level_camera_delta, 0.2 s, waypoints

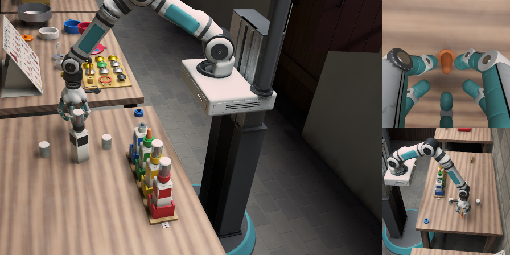R -383 1014 1480, 0 100 0, -55 0 -84, 48, tips 0 -32 147, 30 -10 147, 19 26 147, -18 26 147, -30 -10 147. Base. Camera 1093, 6 56 82, 99 -11 0

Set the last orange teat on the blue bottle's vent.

R500507499500500500492t500505500i496502500m498496500r502495500l504501500 B500500500
